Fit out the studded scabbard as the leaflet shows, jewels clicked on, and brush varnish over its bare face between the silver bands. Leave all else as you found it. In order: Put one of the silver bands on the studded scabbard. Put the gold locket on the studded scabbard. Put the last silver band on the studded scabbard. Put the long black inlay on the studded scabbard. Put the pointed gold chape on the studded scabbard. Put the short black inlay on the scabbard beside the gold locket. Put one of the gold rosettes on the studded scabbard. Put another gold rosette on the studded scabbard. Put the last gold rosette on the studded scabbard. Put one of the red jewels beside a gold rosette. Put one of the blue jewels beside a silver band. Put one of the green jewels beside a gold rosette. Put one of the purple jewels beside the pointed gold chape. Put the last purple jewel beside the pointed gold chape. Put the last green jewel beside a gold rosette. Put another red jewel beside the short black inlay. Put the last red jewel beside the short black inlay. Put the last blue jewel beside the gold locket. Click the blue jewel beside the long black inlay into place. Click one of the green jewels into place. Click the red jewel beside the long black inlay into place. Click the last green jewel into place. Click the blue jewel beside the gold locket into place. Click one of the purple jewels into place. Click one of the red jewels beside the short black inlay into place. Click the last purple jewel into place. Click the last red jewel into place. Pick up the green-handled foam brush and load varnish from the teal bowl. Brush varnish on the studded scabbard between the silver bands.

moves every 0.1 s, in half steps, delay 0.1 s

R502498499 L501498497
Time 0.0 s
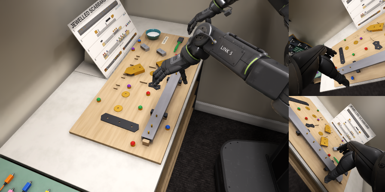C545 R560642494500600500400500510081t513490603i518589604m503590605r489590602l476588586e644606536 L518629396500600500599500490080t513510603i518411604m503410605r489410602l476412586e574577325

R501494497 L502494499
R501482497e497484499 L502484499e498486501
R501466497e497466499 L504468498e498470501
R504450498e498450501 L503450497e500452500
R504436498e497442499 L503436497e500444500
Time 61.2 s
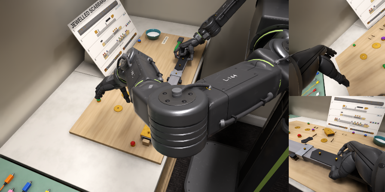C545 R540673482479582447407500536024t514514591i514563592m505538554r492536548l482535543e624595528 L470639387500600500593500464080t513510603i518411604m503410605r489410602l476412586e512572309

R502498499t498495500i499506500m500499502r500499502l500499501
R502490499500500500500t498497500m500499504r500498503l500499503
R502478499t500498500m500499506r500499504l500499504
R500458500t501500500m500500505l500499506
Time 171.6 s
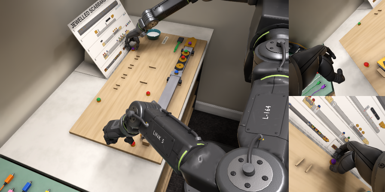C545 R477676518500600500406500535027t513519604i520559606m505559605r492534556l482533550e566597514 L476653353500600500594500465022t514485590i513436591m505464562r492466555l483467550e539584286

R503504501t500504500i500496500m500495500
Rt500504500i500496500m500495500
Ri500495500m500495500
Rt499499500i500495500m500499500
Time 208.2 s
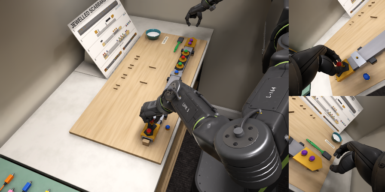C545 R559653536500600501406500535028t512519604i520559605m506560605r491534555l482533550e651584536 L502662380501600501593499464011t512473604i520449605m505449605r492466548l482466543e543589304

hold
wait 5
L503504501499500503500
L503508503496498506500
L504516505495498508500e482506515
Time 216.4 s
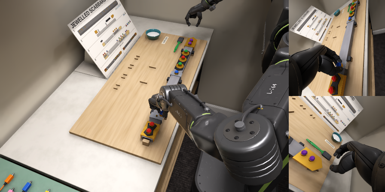C545 R559653536500600501406500535028t512519604i520559605m506560605r491534555l482533550e651585536 L511661389501600499544498410010t512474604i521452606m505449605r491465548l482465543e542586304

L482496514501410504500
L483498511501414504500e465518533
L485498510501422504500
L488502507501438504500
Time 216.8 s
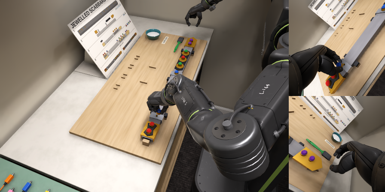C545 R558653536500600501406500535028t512519604i520559605m506560605r491534555l482533550e651585536 L508661391501600500582499443010t512474604i521452606m505449605r491465547l482465543e539589307

L491510505501456502500
L496514501
L500512500498488501500
hold
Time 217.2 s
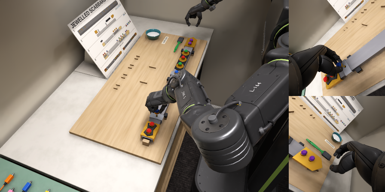C545 R558654536500600501406500535028t512519604i520559605m506560605r491534555l482533550e651584536 L506663392501600501593500464010t512474604i521452606m505449605r491465547l482465543e534592312

hold
hold
hold
L503502501501502502500
L501508502503502503500
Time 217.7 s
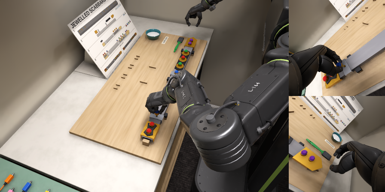C545 R558654536500600501406500535028t512519604i520559605m506560605r491534555l482533550e651584536 L506663392500600500594500465010t512474604i521452606m505449605r491465547l482465543e534592313

L501516504505500507500
L501520504507500506500
L503520503
L503518501
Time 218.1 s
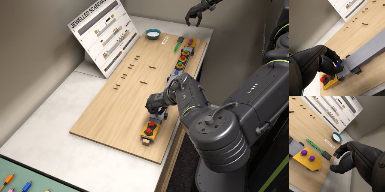C545 R558654536500600500406500535028t512519604i520559605m506560605r491534555l482533550e651584536 L506666393497600502594503465010t512474604i521452606m505449605r491465547l482465543e534594313

L502514499501500502500
L502510499
hold
hold
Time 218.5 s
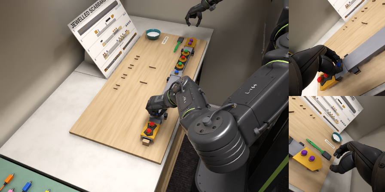C545 R558654536500600501406500535028t512519604i520559605m506560605r491534555l482533550e651584536 L506668393496600503594504465010t513474604i521452606m505449605r491465547l482465543e534595313

hold
hold
R496500484t500505500i500496500m500495500 L501502497t501493498i499504499m500504499
R491502465 Lt500501500i500501500m500501500
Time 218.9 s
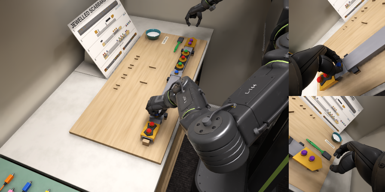C545 R558654536500600501406500535026t512520604i520558605m506559605r491534555l482533550e651584536 L506668393496600503594504465011t512474604i521452606m505449605r491465547l482465543e534595314

R479504435i500496500m500495500 Li500499500m500499500
R470508406t500504500i500496500m500495500 Lt500501500i500498500m500498500
R462510384i500496500m500495500 Lt500501500i500498500m500497500
R457512371t500504500i500496500m500495500 Lt500502500i500497500m500497500
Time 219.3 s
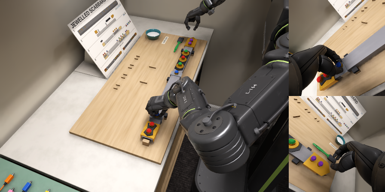C545 R554655523500600501406500535015t513525604i520553605m506552605r491534555l482533550e643586538 L506669393496600503594504465015t512476604i521450606m506447605r491465547l482465543e534595314

R455512365t500504500i500496500m500495500e383516513 L502492499499500498500t500507500i499490499m500493500r500501503l500500501
R454510363t500504500i500496500 L502484499t500506500m500495500l501502503
R456510363t500501500i500499500 L501470497499500496500t500503500i499494500r500502504l500502504
R456512363t500506498i499497499m499496498r500500499l500500499 L500464496496500495500t500494500i499504500m500504500r500500506l500501506
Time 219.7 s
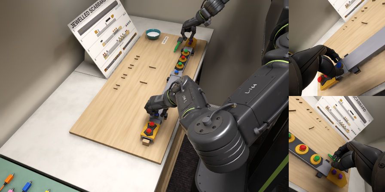C545 R547657504500600501407500535007t513529604i520549605m506548605r491534555l482533550e628588540 L506667393497600502594503465028t512481604i520441605m506441605r492466550l482466545e534595313

R456512363t500501500i500499500m499499500r500501500l501500500e351534470 L500464496496500495500i500505500m500505500r500500505
R456512363t500506499i500497500m500498499r500500499e347532454 L501472497496500495500t500494500i500506500m500505500
R454512363498498501500t501509497i500496499m500496498r500500498l500500498e343516438 Lt500495500i500505500m500505500
R457512366t500499500i500501500m500502500r500500501l500500501e342494424 Lt500496500i500505500m500505500
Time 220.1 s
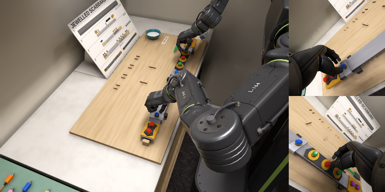C545 R538659478500600500406500535000t513535603i520546605m505544604r491534554l482533549e597594533 L506662392500600500594500465015t512474605i520447605m506447605r492466555l482467550e534592312

R460510378t500496501m500503501r500500501l500500501e354476417 Lt500496500i500505500m500505500
R468508394i500502501e374470412 Lt500498500i500501500m500501500
R475504419e407472426 Lt501493498i499504499m500503499r500500499l501500499
R485502444t500499501e438480445 Lt500499500i500501500m500501500r501500500l501500500
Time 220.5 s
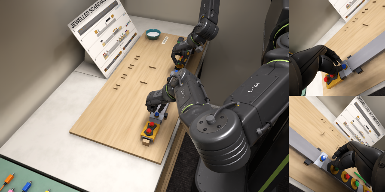C545 R532661461500600500406500535003t513532604i520548605m505547605r492534555l482533550e579592522 L506662392501600500594500465007t512471605i520451605m506451605r492466555l482467550e534592312

R493500471e469490469 Lt501494498i500504499m500504499r500500499l500500499
Re487492488 Lt500501501i501500500m500501500r500500501l500501500
hold
Li500499501m500499501
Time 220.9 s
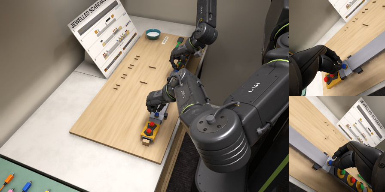C545 R531661455500600500406500535004t513531605i520548606m505547605r492534555l482533550e571589515 L506662392501600500594500465002t513468604i520453605m506453605r492466556l482468550e534592312

hold
Lm500499500
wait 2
R501500504
R502500506
hold
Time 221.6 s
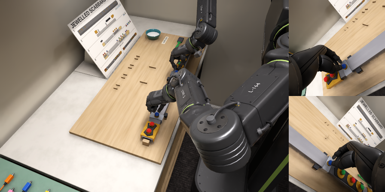C545 R531661455500600500406500535004t513531605i520548606m505547605r492534555l482533550e571589515 L506662392501600500594500465004t513469605i520453606m506452605r492466556l482468550e534592312

hold
hold
hold
R502510499
R499518498e491504488
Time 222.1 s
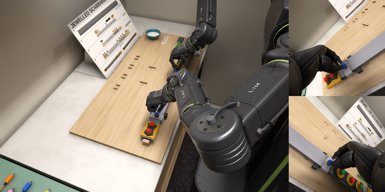C545 R531661456500600500406500535004t513531605i520548606m505547605r492534555l482533550e572589516 L506662392501600500594500465004t513469605i520453606m506452605r492466556l482468550e534592312

R499524498e485496482
R499522498e486492486
R503520501e492500490
R503518501e496504495
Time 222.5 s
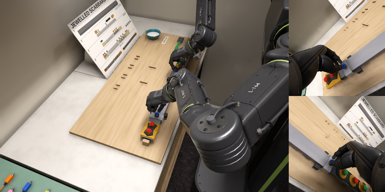C545 R530665456500600500406500535004t513531605i520548606m505547605r492534555l482533550e570589514 L506662392501600500594499465004t513469605i520453606m506452605r492466556l482468550e534592312

R504520500 L503498501
R504520500
R503520501
R503514501
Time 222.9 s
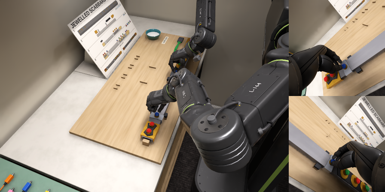C545 R530666456499600500406500535006t513530605i520548606m505549605r492534555l482533550e569589513 L507662392500600500594500465004t513469605i520453606m506452605r492466556l482468550e534592312

R503502501t499501499m500498501e493488492
R506488504e493470492
R513474523m500497501e505454509
R521466543t499502500
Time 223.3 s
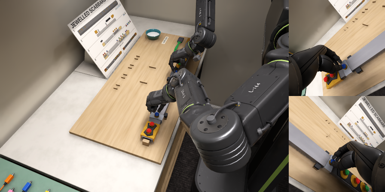C545 R530666456500600500406500535005t513530604i520548606m505548606r492534555l482533550e569587513 L506662392501600500594499465004t513469605i520453606m506452605r492466556l482468550e534592313

R528470562500502500500t500501500m500499500
R531482569m500501500
R527494558
R518500542
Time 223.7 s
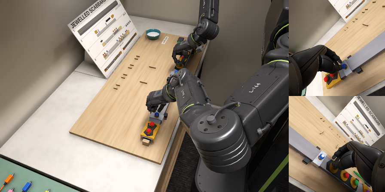C545 R535661467500600500406500535003t512532604i520548606m505547606r492534555l482533550e577580522 L506662392501600500594500465004t513469605i520453606m506452605r492466556l482468550e534592312

R511500524e525506520
hold
hold
hold
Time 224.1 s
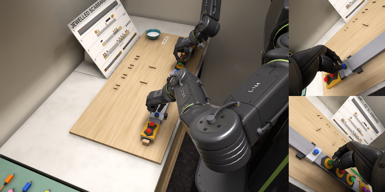C545 R536662470500600500406500535004t512532604i520548606m505548606r492534555l482533550e580581524 L506662392501600500594500465004t513469605i520453606m506452605r492466556l482468550e534592312

R502498499
hold
R502502499
R500508500501498502500
R500514500
R500518500
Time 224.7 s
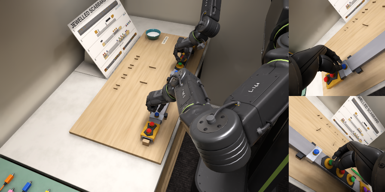C545 R536662470500600500406500535004t512532604i520548606m505548606r492534555l482533550e580581524 L506662392501600500594500465004t513469605i520453606m506452605r492466556l482468550e534592312

R502520499
R502518499
R503518501
R503518501t500499501
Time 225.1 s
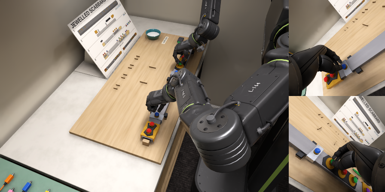C545 R536665470499600500406499535004t512531604i520548606m505548606r492534555l482533550e580584524 L506662392501600500594500465004t513469605i520453606m506452605r492466556l482468550e534592312

R503520501m500499499
Rm500497498
R501504502t501502500
R503490501
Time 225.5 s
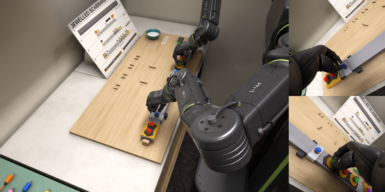C545 R536666470499600500406499535008t512528605i520548605m505550606r492534555l482533550e580585524 L507662392500600500594500465004t513469605i520453606m506452605r492466556l482468550e534592313

R510478520t502504500m500496499e519478516
R522470552t501504499e552468536
R532472571t501504499e574466548
R534482571t500501499m500501500e581484548
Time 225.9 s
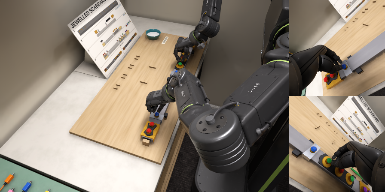C545 R538662476499600500406499535002t513532605i520548606m505546605r492534555l482533550e587581528 L506662392501600500594499465004t513469605i520453606m506452605r492466556l482468550e534592312

R526492552t499499500e562496534
R513498529e538504520
hold
hold
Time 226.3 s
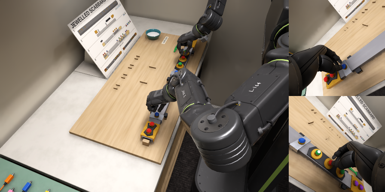C545 R541661482499600500406499535003t513532604i520548606m505547605r492534555l482533550e594580533 L507662393501600500594500465004t513469605i520453606m506452605r492466556l482468550e534592312

hold
hold
hold
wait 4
R501506497
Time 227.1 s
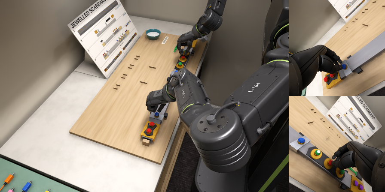C545 R541661482499600500406499535004t513532605i520548606m505547605r492534555l482533550e595580533 L506662392501600500594500465004t513469605i520453606m506452605r492466556l482468550e534592312

R499512498499500498500
R499518498
R502520499e500520500
R502520499e502528499
